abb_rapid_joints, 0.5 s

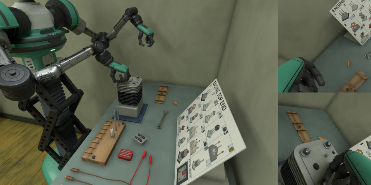R joints 54 30 -70 111 36 -72 42, 439 29 208, 1 0 -100, 84 53 0, 5, tips 17 32 107, 18 61 108, 7 43 73, -10 40 65, -21 39 59. L joints 31 42 -6 110 47 -93 9, 503 304 335, 0 0 -100, -98 18 0, 10, tips 18 -29 106, 18 -64 108, 7 -44 74, -10 -40 66, -22 -39 59. Torso joints 387. Base. Camera 747 -676 582, -25 83 -49, 96 28 -1
T_ROB_R: MoveAbsJ [54.1,29.7,-70.2,110.5,35.7,-71.8,41.9], vmax, fine, tool0;
T_ROB_R: g_MoveTo 5.2;
T_ROB_R: Set_thumb [17.0,32.1,107.0];
T_ROB_R: Set_index [18.0,61.2,107.9];
T_ROB_R: Set_middle [6.6,43.3,72.7];
T_ROB_R: Set_ring [-10.2,39.7,64.7];
T_ROB_R: Set_little [-21.3,39.1,58.7];
T_ROB_L: MoveAbsJ [30.8,42.3,-5.5,109.7,46.9,-92.9,9.0], vmax, fine, tool0;
T_ROB_L: g_MoveTo 9.8;
T_ROB_L: Set_thumb [17.6,-29.2,106.4];
T_ROB_L: Set_index [17.5,-64.4,108.0];
T_ROB_L: Set_middle [6.5,-43.5,73.8];
T_ROB_L: Set_ring [-10.0,-40.0,65.8];
T_ROB_L: Set_little [-21.5,-38.9,59.3];
Set_torso [387.3];
Set_base [0.0,0.0,0.0];

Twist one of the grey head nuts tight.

T_ROB_R: MoveAbsJ [54.1,29.8,-70.2,110.6,35.6,-71.8,41.9], vmax, fine, tool0;
T_ROB_R: g_MoveTo 0.0;
T_ROB_R: Set_thumb [17.7,37.1,106.3];
T_ROB_R: Set_index [19.0,56.3,107.9];
T_ROB_R: Set_middle [6.6,43.9,74.5];
T_ROB_R: Set_ring [-9.7,39.8,66.3];
T_ROB_R: Set_little [-21.1,39.2,58.7];
T_ROB_L: g_MoveTo 10.0;
T_ROB_L: Set_thumb [17.6,-28.6,106.4];
T_ROB_L: Set_index [17.3,-64.2,107.9];
T_ROB_L: Set_middle [6.5,-43.6,74.0];
T_ROB_L: Set_ring [-10.0,-40.1,65.8];
T_ROB_L: Set_little [-21.3,-38.9,59.3];
Set_base [-0.2,-0.1,0.0];
